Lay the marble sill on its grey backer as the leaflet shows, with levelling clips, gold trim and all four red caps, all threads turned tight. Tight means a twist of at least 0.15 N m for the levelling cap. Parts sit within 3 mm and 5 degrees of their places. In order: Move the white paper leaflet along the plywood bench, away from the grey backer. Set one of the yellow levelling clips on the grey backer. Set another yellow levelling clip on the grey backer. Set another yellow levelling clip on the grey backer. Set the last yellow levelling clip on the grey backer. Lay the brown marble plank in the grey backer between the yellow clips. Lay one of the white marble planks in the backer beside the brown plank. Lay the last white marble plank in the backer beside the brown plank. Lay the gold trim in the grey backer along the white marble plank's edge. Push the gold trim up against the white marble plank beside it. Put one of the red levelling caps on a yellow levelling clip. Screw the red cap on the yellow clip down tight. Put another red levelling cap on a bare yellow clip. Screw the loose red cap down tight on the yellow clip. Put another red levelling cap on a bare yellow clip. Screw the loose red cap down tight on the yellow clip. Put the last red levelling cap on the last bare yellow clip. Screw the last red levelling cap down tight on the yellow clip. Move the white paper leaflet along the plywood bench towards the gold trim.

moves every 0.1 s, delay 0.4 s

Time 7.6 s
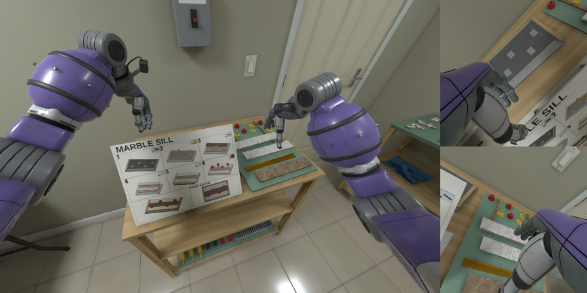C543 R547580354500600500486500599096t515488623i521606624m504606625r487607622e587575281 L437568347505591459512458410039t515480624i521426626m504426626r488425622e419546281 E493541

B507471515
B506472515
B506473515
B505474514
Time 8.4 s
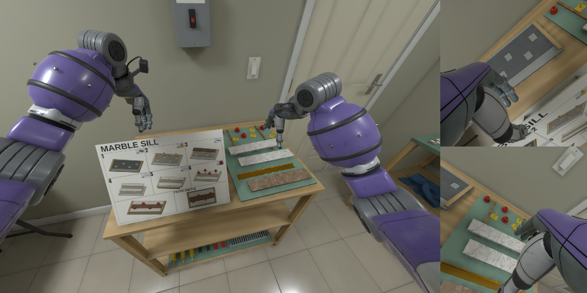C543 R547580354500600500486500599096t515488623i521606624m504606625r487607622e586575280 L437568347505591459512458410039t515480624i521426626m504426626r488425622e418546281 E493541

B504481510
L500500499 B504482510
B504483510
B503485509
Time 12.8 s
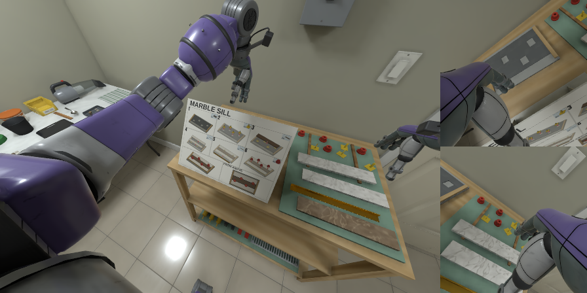C548 R612577310500600500542500591096t515488623i521606624m504606625r487607622e605572227 L516565364481591463461458418096t515512623i524394624m506394626r489460569e465544319 E526547

Lt500486500i500511500m500512500
Lt500493500i500512500m500512500
Lt500495500i500512500m500512500
Lt500497500i500505500m500505500
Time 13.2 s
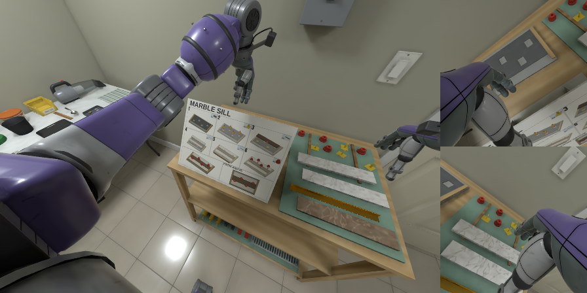C548 R612577310500600500542500591096t515488623i521606624m504606625r487607622e605572227 L518566363481591462460457419078t515498624i524405626m506404625r490460567e465543319 E526547

Li500504500m500504500
Lt500501500i500501500m500501500
Lt501493499i500506499m500505499r500500499
L499507497t500499500i500501500m500501500
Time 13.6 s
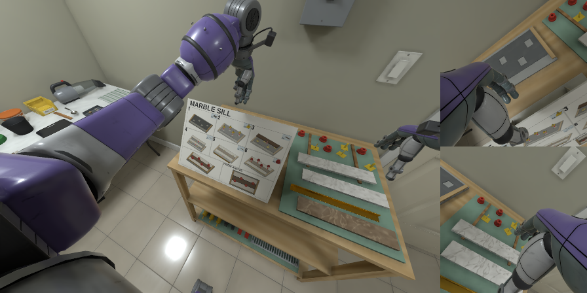C548 R612577310500600500542500591096t515488623i521606624m504606625r487607622e605572227 L518565363481591462460458419048t515484624i524422625m506421625r490460566e465543319 E526547

L498517493500499500500t501490499i500505500m500504499r500500499e486509499
L497521491t500502501i500498501m500499501r500500501e483511499
L496520491500499500500r500500501
L497518493
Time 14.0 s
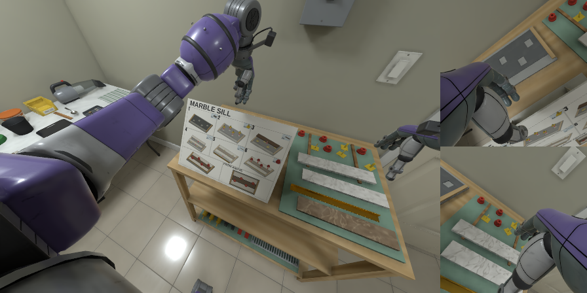C548 R612577310500600500542500591096t515488623i521606624m504606625r487607622e605572227 L517566363481591462460458419038t515480624i524427625m506427625r490460566e465543319 E526547

L497516494
L498511495
hold
hold
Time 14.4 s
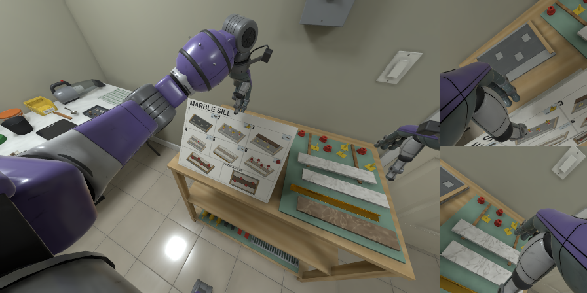C548 R612577310500600500542500591096t515488623i521606624m504606625r487607622e605572227 L516573360482591462461458418037t515479624i524427626m506427625r490460566e460548318 E526547

hold
Lt500495500i500505500m500505500
Lt500494500i500507500m500506500
Lt500494500i500507500m500506500
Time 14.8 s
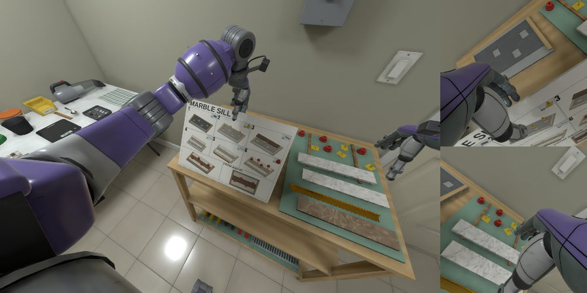C548 R612577310500600500542500591096t515488623i521606624m504606625r487607622e605572227 L515578358482591462461458418039t515481625i524426626m506426626r490460566e457551317 E526547

Lt500494500i500507500m500506500
Lt500495500i500507500m500506500
Lt500495500i500507500m500506500
Lt499495500i500507500m500506500
Lt499495500i500507500m500506500
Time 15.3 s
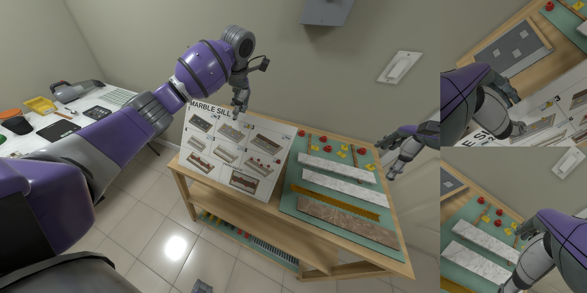C548 R612577310500600500542500591096t515488623i521606624m504606625r487607622e605572227 L516578358482591462461458418027t515475625i524433626m506432626r490460566e458551317 E526547

Lt500494499i500507499m500506499
Lt500494499i500507499m500506499
Lt500495500m500505500
Lt500496500m500505500
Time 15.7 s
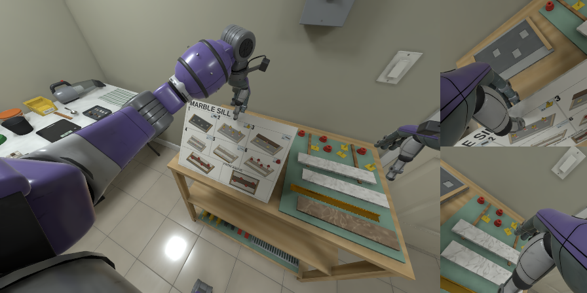C548 R612577310500600500542500591096t515488623i521606624m504606625r487607622e605572227 L516578358482591462461458418013t515468625i524441626m506440626r490460566e457551317 E526547

Lt501493497i499504498m500502498r500500499
Lt502481492i497510496m499507495r500500497
Lt504470484i495516492m499512491
Lt504469484i495516492m499513492r500500497
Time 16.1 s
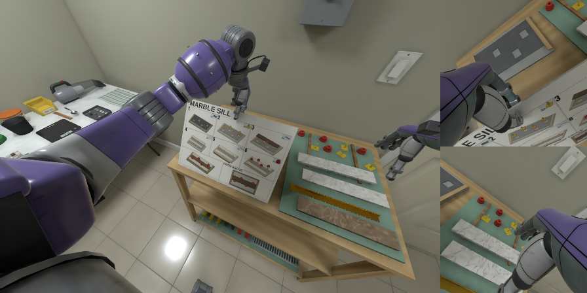C548 R612577310500600500542500591096t515488623i521606624m504606625r487607622e605572227 L516578358482591462461458418001t515463625i524448626m506447625r490460566e457551317 E526547

Li494517492m499514493r500500497
Lm498513493
Lr500500497
Lr500499497
hold
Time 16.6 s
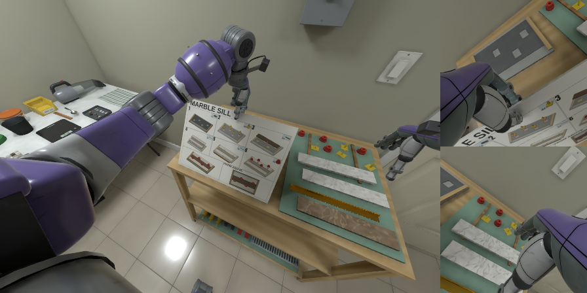C548 R612577310500600500542500591096t515488623i521606624m504606625r487607622e605572227 L515578358482591462461458418000t516461623i527449625m507448623r490460563e457551317 E526547

L499499499i495518491r500499497
L497495496
L496491493e490494501
L495489491i497518491r500499499e487489502
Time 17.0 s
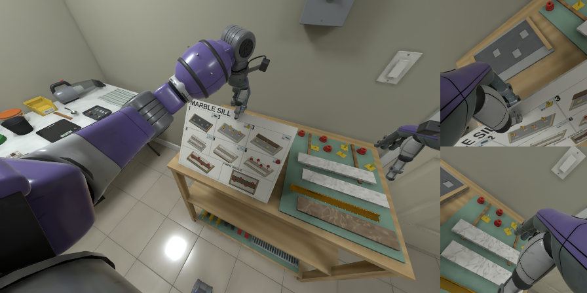C548 R612577310500600500542500591096t515488623i521606624m504606625r487607622e605572227 L516578358482591462461458418000t515460623i524449625m506448624r490460560e457551317 E526547

L495486491e487487502
L496484492500500500500e490485503
L496481493e490483503
L493477494500502500500e489481503
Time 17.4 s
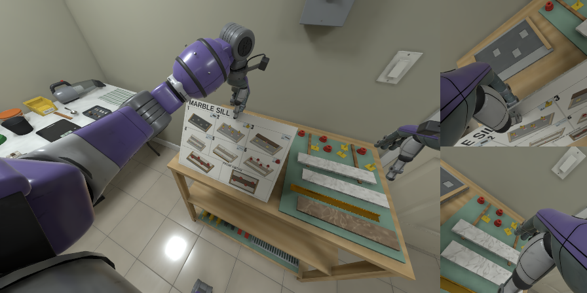C548 R612577310500600500542500591096t515488623i521606624m504606625r487607622e605572227 L515576356482591462461458418000t515460623i521448625m506448624r490458557e456550317 E526547

L488478497499504500500e486480502
L481484502499508500500e480479500
L475492507500511500500e476483498
L469496511500514500500e475490496
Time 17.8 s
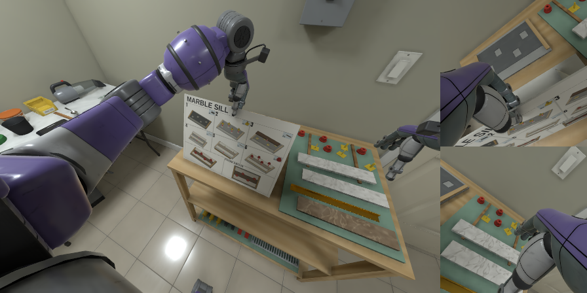C548 R612577310500600500542500591096t515488623i521606624m504606625r487607622e605572227 L513571353482591463461458418000t515461623i523449625m506448624r490457556e451544319 E526547

L466499512499516500500
L465499512499516500500
L466500512500516501500
L467499511500515501500
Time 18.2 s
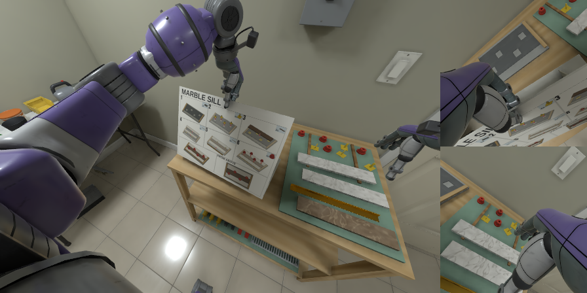C548 R612577310500600500542500591096t515488623i521606624m504606625r487607622e605572227 L505563354478591465452459423000t515461623i523449625m506448624r490457556e442536319 E526547

L469499511500514500500
L475500509500512500500
L482500506500509501500
L492499503t504469484i496517492m499512493r500499499
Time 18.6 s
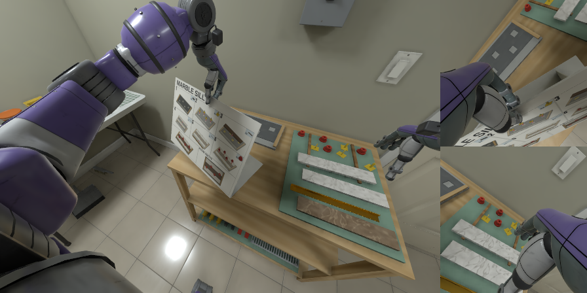C548 R612577310500600500542500591096t515488623i521606624m504606625r487607622e605572227 L490563358470591471435458436000t515461623i523449625m506448624r490457556e433535316 E526547

hold
hold
L500499499500500500500
hold
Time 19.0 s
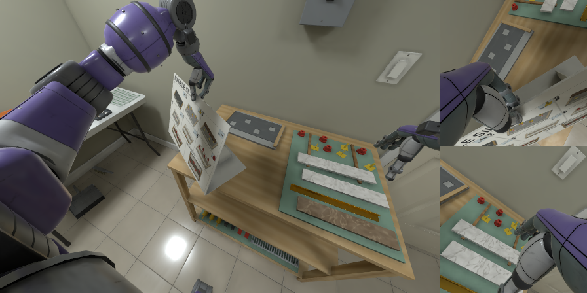C548 R612577310500600500542500591096t515488623i521606624m504606625r487607622e605572227 L479563362465591477425458449000t515461623i523449625m506448624r490457556e428535314 E526547

hold
L501506500m502511494
L501513500499499500500
L501516501499498500500
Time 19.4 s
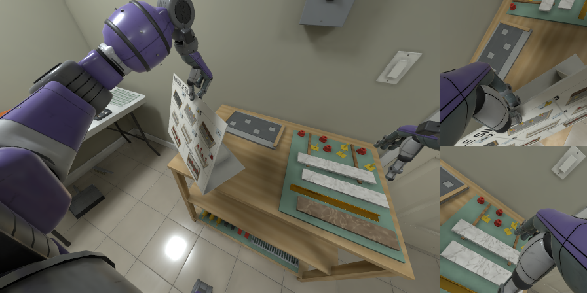C548 R612577310500600500542500591096t515488623i521606624m504606625r487607622e605572227 L478563363465591477425458449000t514461623i523449625m503448624r490457555e428535314 E526547

L501515501500498500500
L502514501
L503513501500499501500
L505511502
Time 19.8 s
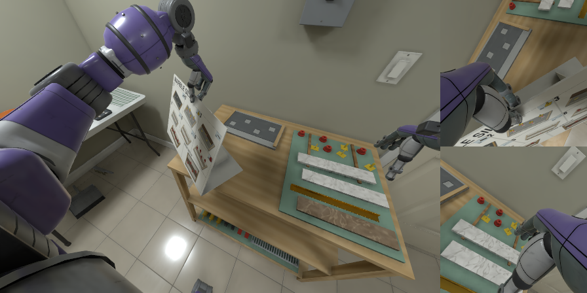C548 R612577310500600500542500591096t515488623i521606624m504606625r487607622e605572227 L478565363465591477425458449000t514461623i523449625m503448624r490457555e427536314 E526547

L507507504500499500500
L507506505
L507507505
L507507504
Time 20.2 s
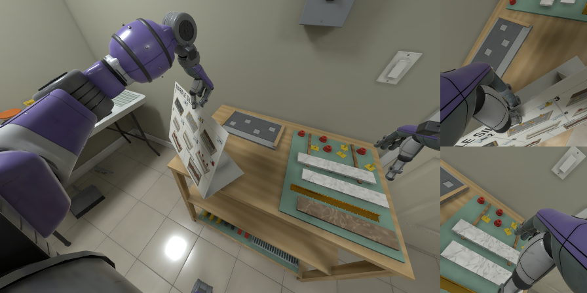C548 R612577310500600500542500591096t515488623i521606624m504606625r487607622e605572227 L479572363466591476426458448000t514461623i523449625m503448624r490457555e427539314 E526547

L507508504
L507507505
L507506504t503469484i495518491
L504504502
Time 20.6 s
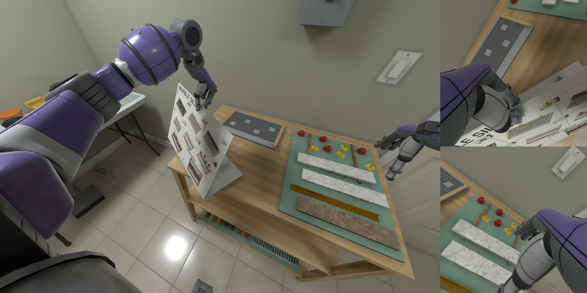C548 R612577310500600500542500591096t515488623i521606624m504606625r487607622e605572227 L482575365466591475426458447000t514461623i523449625m503448624r490457555e431540315 E526547

hold
hold
L501502501
hold
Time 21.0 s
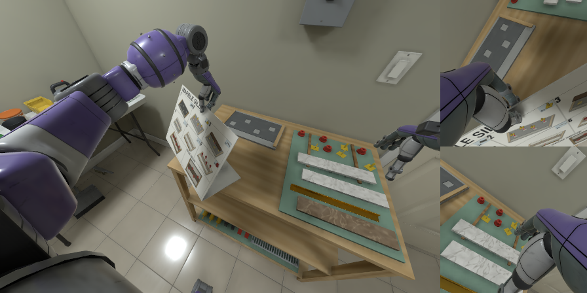C548 R612577310500600500542500591096t515488623i521606624m504606625r487607622e605572227 L485578367466591475427458447000t514461623i523449625m503448624r490457555e434541316 E526547

Lt502476489i496513493m502509495
Lt501492497i499505498m501503499
Lt500501500i501500500m499500500
Li503499500m499499500
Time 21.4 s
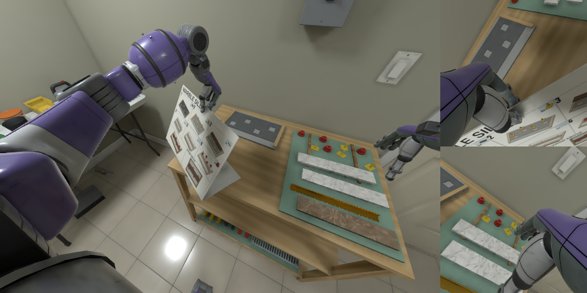C548 R612577310500600500542500591096t515488623i521606624m504606625r487607622e605573227 L485578367466591475427458447000t514461623i523450625m503449624r490457555e435541316 E526547

Lt500501500i501498500m499497500
Lt500500499i500497500m499497500
Lt500504499i500492500m499493500r500501502
Lt501510500i500486500m501488501r500502506
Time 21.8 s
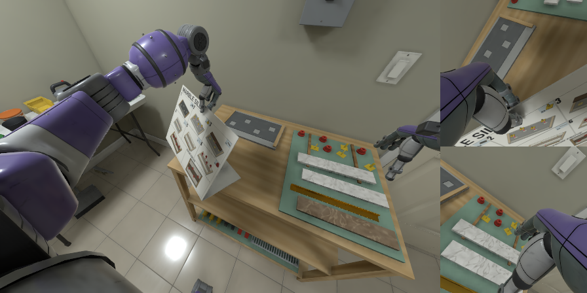C548 R612577310500600500542500591096t515488623i521606624m504606625r487607622e605573227 L486578367466591475427458447000t514464624i523449625m504448624r490457555e435541316 E526547

Lt501514500i500485500m502487501r500503506
Lt501508501r500502507
Lt501502501m502495501r500501505
hold
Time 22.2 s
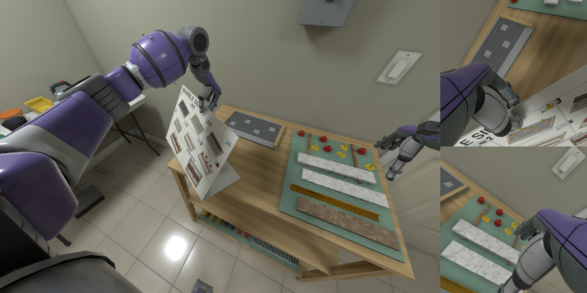C548 R612577310500600500542500591096t515488623i521606624m504606625r487607622e605572227 L485579367466591475427458447008t514467623i523444625m503443624r490457556e434541316 E526547

L500499500m501499500r500500502
L503491502t500499500
L507483504e508488504
L509478506
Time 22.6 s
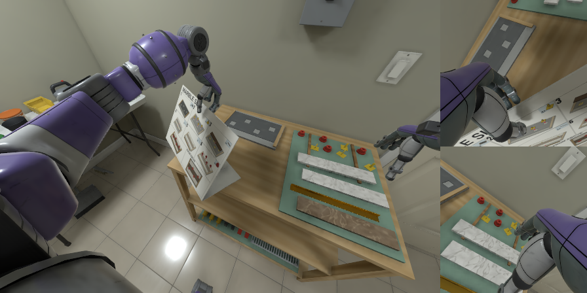C548 R612577310500600500542500591096t515488623i521606624m504606625r487607622e605572227 L486579367466591475426458447030t515477624i523431625m505431625r490460565e434541316 E526547

L508478506
L508479506
L507481505
L505488503
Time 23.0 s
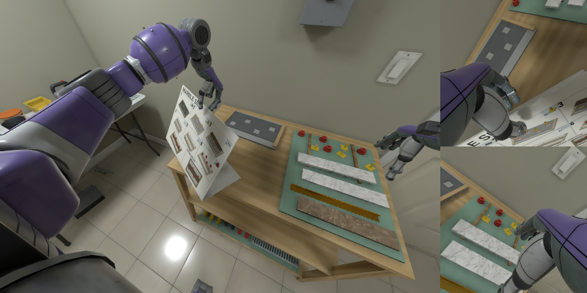C548 R612577310500600500542500591096t515488623i521606624m504606625r487607622e605572227 L487574368466591475427458447030t515476625i523431625m506431625r490460566e436539317 E526547

hold
hold
hold
hold
